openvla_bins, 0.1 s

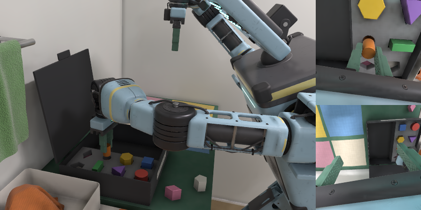R 60 -214 964, -6 92 40, -6 40 -92, 110. L -176 142 947, -6 91 40, -37 35 -86, 25. Base. Camera 629, 6 -91 -40

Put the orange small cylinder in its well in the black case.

128 128 128 128 128 128 255 128 130 129 128 128 128 28 128 128 128
